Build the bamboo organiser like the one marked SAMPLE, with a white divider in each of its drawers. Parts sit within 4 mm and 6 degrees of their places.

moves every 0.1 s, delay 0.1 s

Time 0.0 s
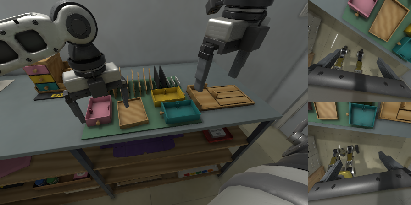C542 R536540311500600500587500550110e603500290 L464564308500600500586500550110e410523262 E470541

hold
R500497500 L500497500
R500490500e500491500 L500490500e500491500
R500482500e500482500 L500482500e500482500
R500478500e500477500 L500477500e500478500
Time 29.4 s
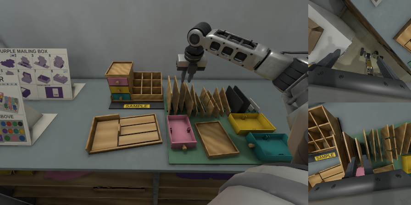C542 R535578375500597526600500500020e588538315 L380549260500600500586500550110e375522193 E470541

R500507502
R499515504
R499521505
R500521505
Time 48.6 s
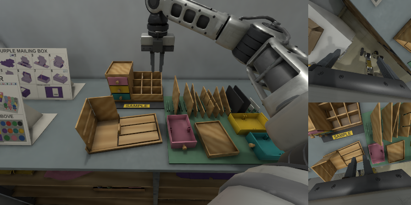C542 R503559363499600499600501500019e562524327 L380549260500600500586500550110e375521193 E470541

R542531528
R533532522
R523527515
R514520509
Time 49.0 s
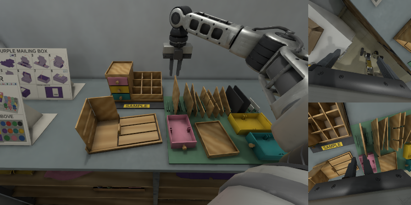C542 R522572375500600499600500501019e571528324 L380549260500600500586500550110e375521193 E470541

R507512505
R503505502
hold
hold
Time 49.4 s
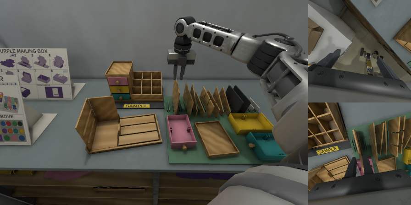C542 R526578378500600500600500501019e573530324 L380549260500600500586500550110e376521193 E470541

hold
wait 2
R499507500
R499516500
R500522501
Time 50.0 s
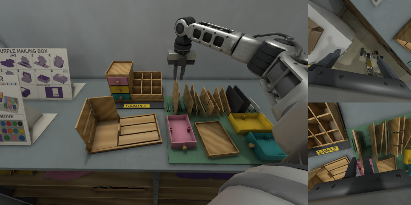C542 R526580378500600500600500501019e573532324 L380549260500600500586500550110e376521193 E470541

R500522500
R500519500
R500515500
R500509500
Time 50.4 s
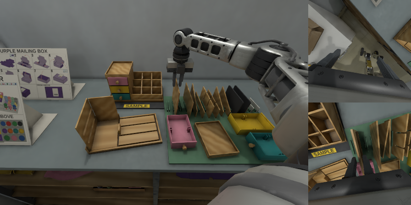C542 R526588378500600500600500501019e573534324 L380549260500600500586500550110e376521193 E470541

hold
hold
R500499500500501500481
hold
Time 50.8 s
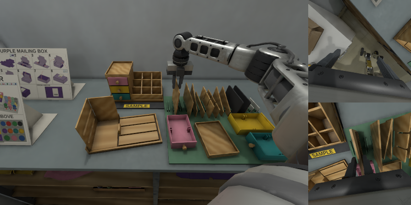C542 R526590378500600500600500501019e573535324 L380549260500600500586500550110e376521193 E470541

R500500500500500500500
hold
R500499500
R500492500
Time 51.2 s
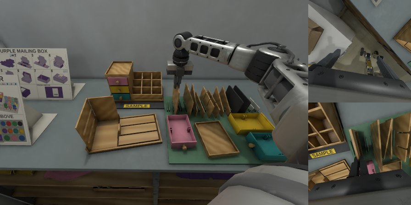C542 R526590378500600500600500500004e573535324 L380549260500600500586500550110e376521193 E470541

R500483500
R500474500e500487501
R500469500
R500473500
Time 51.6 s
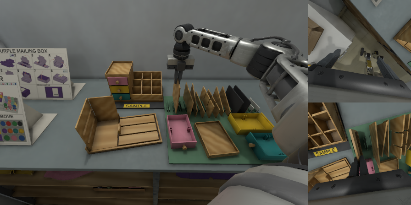C542 R526581378500600500600500500004e573532324 L380549260500600500586500550110e376521193 E470541

R500482500
R500491500
hold
hold
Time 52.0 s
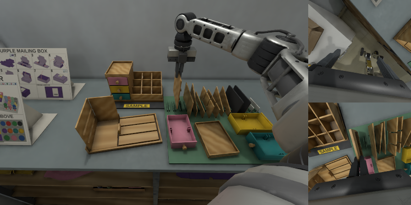C542 R526575378500600500600500500004e572529324 L380549260500600500586500550110e376521193 E470541

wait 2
R494492494500493500500
R487484488500484500500
R482480485500476500500
R480481485500470500500
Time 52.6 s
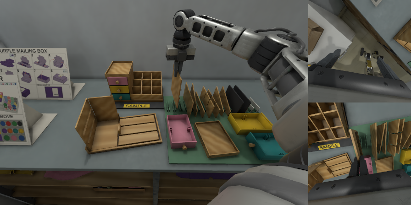C542 R522570375500600500599500516004e571527324 L380549260500600500586500550110e376521193 E470541

R481484486500468500500
R483488487500467500500
R484490489500467500500e495494501
R485491489500467500500e495493501
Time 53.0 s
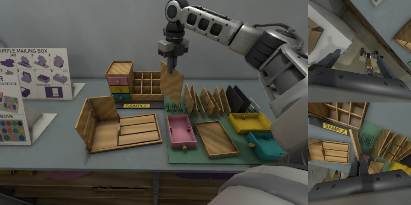C542 R514564369500600500579500561004e568525325 L380549260500600500586500550110e376521193 E470541

R486492488500467500500
R487493487500467499500
R487493486500467500500
R486493486499467500500
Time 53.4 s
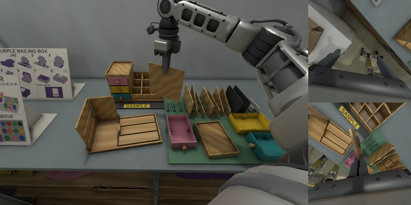C542 R508561363500600500539500592004e566524326 L380549260500600500586500550110e376521193 E470541

R486493485499467500500
R486494483500467500500
R485495482500467500500e495497501
R484496482500467500500e494496501
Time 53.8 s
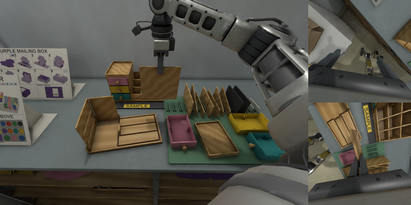C542 R503558357500600500496500600004e564524326 L380549260500600500586500550110e376521193 E470541

R483497482500467500500e493496501
R483498481500467500500e492493501
R481499480500467500500e491492501
R480501479500467500500e488496502
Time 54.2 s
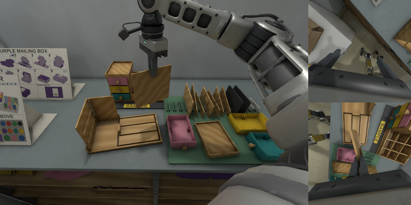C542 R494557348500600500442500582004e560521327 L380549260500600500586500550110e376521193 E470541

R478505479500467500500e485501503
R476507480499467500500e482502503
R474511480499467500500e480503503
R471515481500467500500
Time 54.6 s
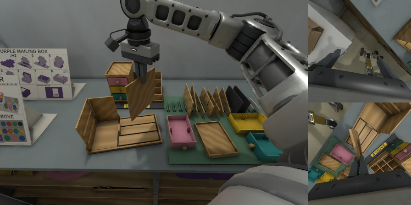C542 R484559339501600500410501543004e552521328 L380549260500600500586500550110e375521193 E470541

R466520484500467501500
R463525488500468501500
R463527494500474500500
R466525499501481500500
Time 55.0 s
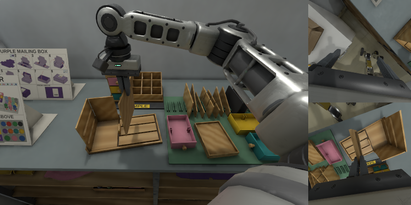C542 R469569332500600500400500496004e538527328 L380549260500600500586500550110e376521193 E470541

R475520503501490500500
R484513504
R492506503500500501500
hold
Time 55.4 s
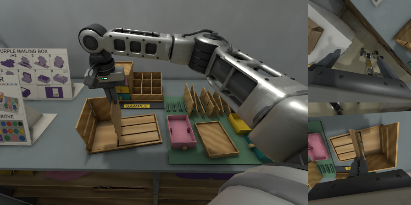C542 R460577333501600500401501483004e531529327 L380549260500600500586500550110e376521193 E470541

hold
hold
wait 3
R497502500
R495504500
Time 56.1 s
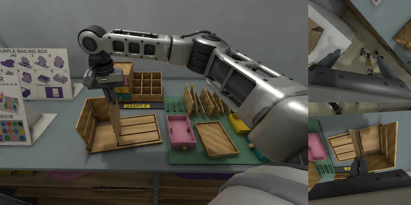C542 R459577333500600500401500483004e531529327 L380549260500600500586500550110e376521193 E470541

R493504500500500499500
R494504500
R496508500
R499512500
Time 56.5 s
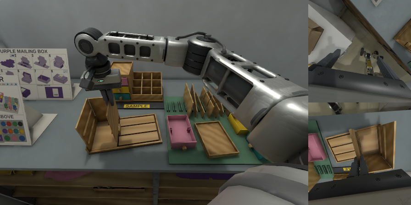C542 R457579333501600500401501483004e528530327 L380549260500600500586500550110e376521193 E470541

R500513500
R500512501
R500510503e500502500
R499508505e498499500
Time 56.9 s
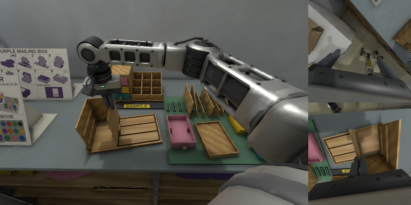C542 R456585334501600500401501483004e528533327 L380549260500600500586500550110e376522193 E470541

R499506504
R500506502
R500509500
R501513500
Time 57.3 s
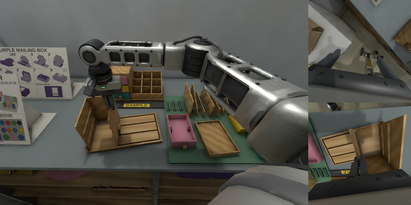C542 R456587335501600500401501483004e527533327 L380548260500600500586500550110e376521194 E470541

R500509500
hold
R500502500
hold
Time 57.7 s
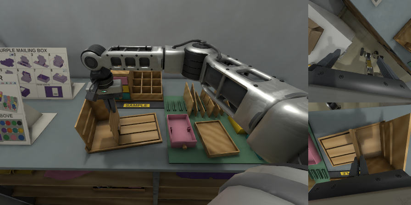C542 R456589335501600500401501483004e527534327 L380548260500600500586500550110e376521194 E470541

hold
R500502500500500500512
hold
hold
hold
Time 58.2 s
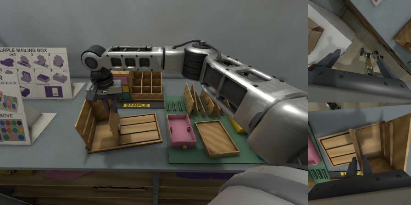C542 R456590335501600500401501483016e527534327 L380548260500600500586500550110e376521193 E470541

R500493500
R500483500
R500475500
R500471499
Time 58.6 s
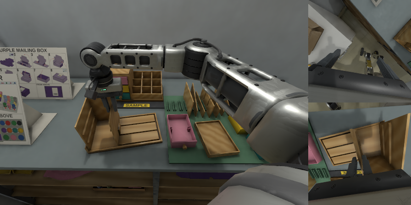C542 R456587335501600500401501483016e527532327 L380548260500600500586500550110e376521193 E470541

R504475501
R513484504
R526490510500500500503
R538492517
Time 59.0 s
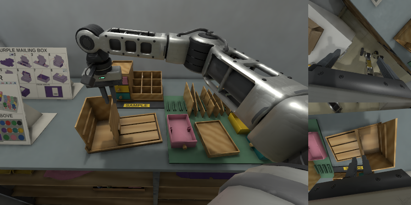C542 R460576336501600500401501483016e533528328 L380548260500600500586500550110e376521194 E470541

R548493522500502500500e543497504
R555496526500504500500e548497501
R557499529500507500500e550499497
R557502530499510500500e546501494
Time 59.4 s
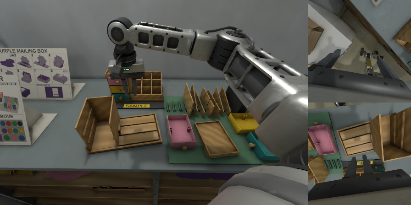C542 R479574345500600500401500486019e548527329 L380548260500600500586500550110e376521193 E470541

R557502529499510500500
R558503528500507500500
R558503528
R558505528500501499500
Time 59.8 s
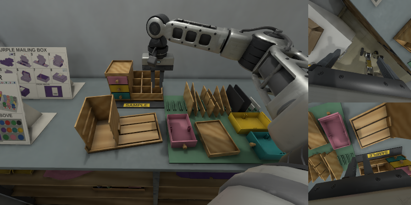C542 R504574358499600500400499499019e568528325 L380547260500600500586500550110e376521194 E470541

R558510527
R556516526e525503487
R549520524e518503490
R539524522e510505494
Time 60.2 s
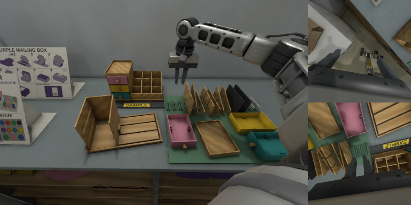C542 R529578370500600499400500500019e581530320 L380548260500600500586500550110e376521194 E470541

R528523517
R518517512
R509510507
R503504503
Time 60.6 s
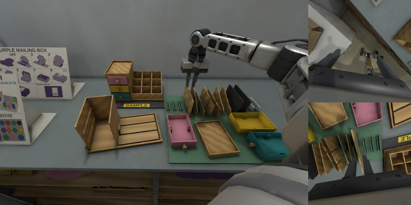C542 R543588378500600499400500500019e583532319 L380548260500600500586500550110e376521193 E470541

R500501500
hold
hold
hold
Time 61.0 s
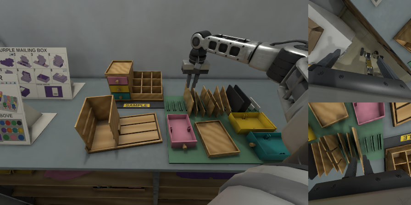C542 R543589378500600500400500500019e583533319 L380548260500600500586500550110e376521194 E470541

R499508499
R499516499
R500521499
R500521500
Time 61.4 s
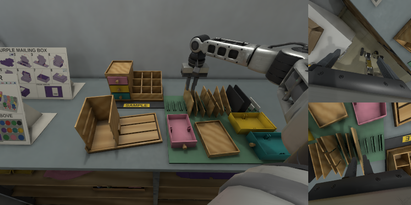C542 R543593378500600500400500500019e583534318 L380548260500600500586500550110e376521194 E470541

R499519500
R499515500
R500509500
hold
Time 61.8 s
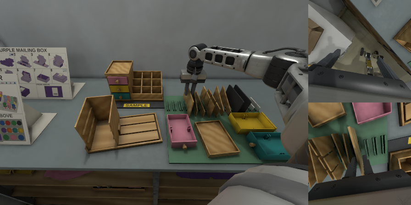C542 R543601378500600500400500500019e583537319 L380548260500600500586500550110e376521194 E470541

hold
R500499500500500500481
hold
hold
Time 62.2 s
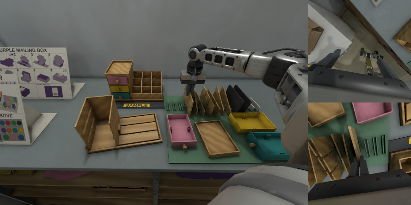C542 R543601378500600500400500500004e583537319 L380548260500600500586500550110e376521194 E470541

R500500500
R500499500
R500492500
R500483500
R500474500
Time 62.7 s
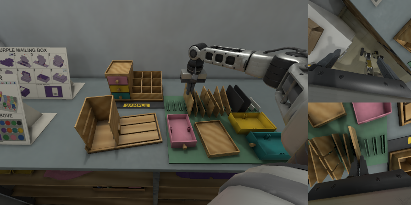C542 R543598378500600500400500500004e583536318 L380548260500600500586500550110e376521193 E470541

R500469500
R500474500
R500482500
R500491500
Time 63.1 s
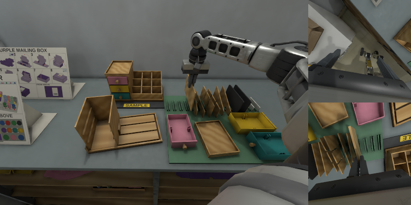C542 R543587378500600500400500500004e584533318 L380548260500600500586500550110e376521194 E470541

hold
hold
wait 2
R489498496500503500500
R476496491500506500500e495496503
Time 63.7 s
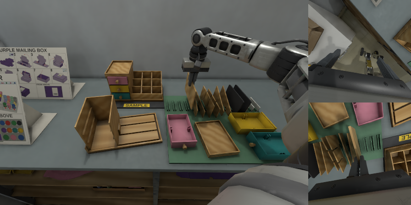C542 R543586378500600500400500501004e583532318 L380548260500600500586500550110e376521194 E470541

R462494487501511500500e490494506
R452493484500517500500
R445494483500522500500
R441494484500526501500
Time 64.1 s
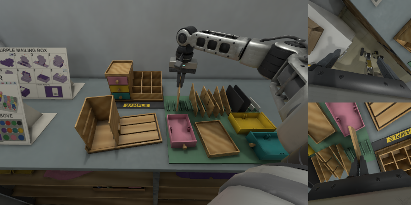C542 R522583371500600500403500526004e575531323 L380548260500600500586500550110e376521193 E470541

R441494485500529501500
R443495485500531500500
R449496486500533500500e464497510
R456498488500533501500e468497507
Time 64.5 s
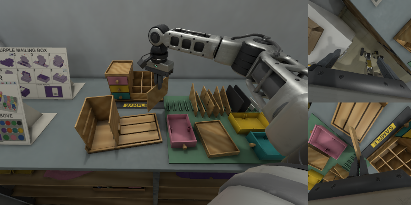C542 R497582364501600500425500566004e559531328 L380548260500600500586500550110e376521193 E470541

R465499490500531501500e474499503
R474501492500528501500e480501502
R483502494500523500500e487501502
R489504495500519500500e492500501
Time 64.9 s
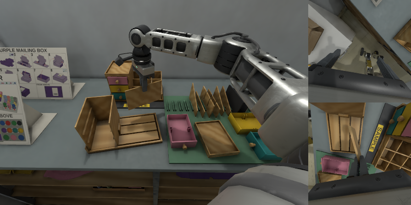C542 R485582360500600500455500589004e551531329 L380548260500600500586500550110e376521193 E470541

R492507496500518500500
R493511496500517500500
R491520497500512500500
R488527497500506501500
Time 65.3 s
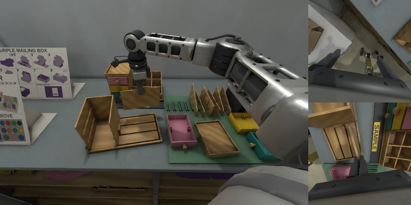C542 R481587358500600500481500598004e547533329 L380548260500600500586500550110e376521193 E470541

R490525498
R493518499500500500500
R496509500
hold
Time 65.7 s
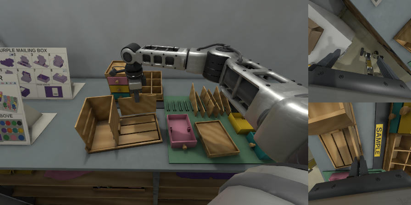C542 R478596358500600500483500599004e544537329 L380548260500600500586500550110e376521193 E470541

hold
hold
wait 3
R497505499
R494511499
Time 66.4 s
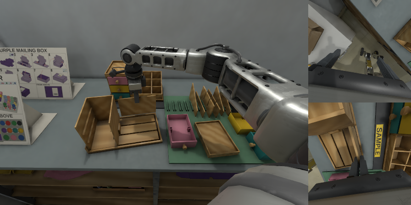C542 R477596358500600500483500599004e543537329 L380548260500600500586500550110e376521193 E470541

R495512499
R499510500
R500509500
R500508499
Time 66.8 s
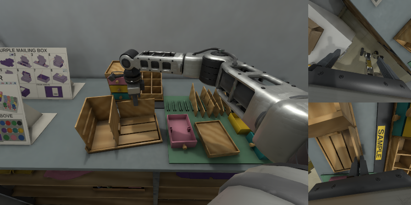C542 R476601357500600500483500599004e542540328 L380548260500600500586500550110e375521193 E470541

R500504499
hold
R500501500
hold
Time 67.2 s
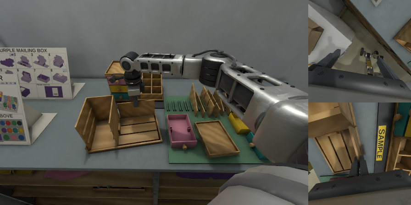C542 R476602357500600501483499599004e542540328 L380548260500600500586500550110e376521193 E470541

hold
R500502500500500500512
hold
hold
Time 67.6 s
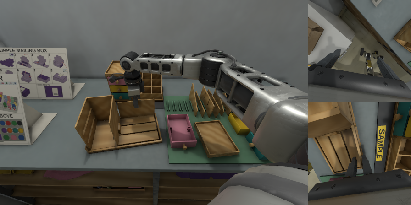C542 R476602358500600501483499599016e541540328 L380548260500600500586500550110e376521194 E470541

hold
R500500500
R500490500
R500477500
R500471500500501500500e500484502
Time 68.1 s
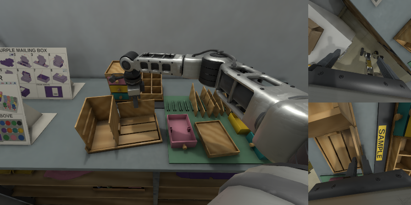C542 R476601357500600500483500599016e542540328 L380548260500600500586500550110e376521193 E470541

R501472500500502500500
R505481501500507500500
R511490503500512500503
R525493507500518500500
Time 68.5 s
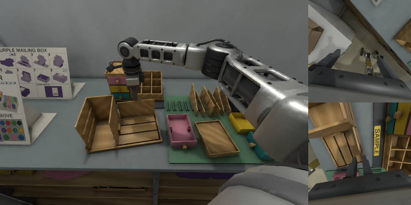C542 R477590358500600501488499599016e543534329 L380548260500600500586500550110e376521194 E470541

R538492510500522500500
R551491512499526500500
R559491513499528500500e545495493
R562493514500529500500e547494489
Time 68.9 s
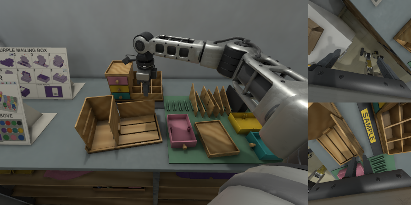C542 R492586362500600500520500598019e556533328 L380548260500600500586500550110e376521193 E470541

R563494513500530500500e545495486
R563495512500531500500
R563497513500532500500
R563500513499533500500
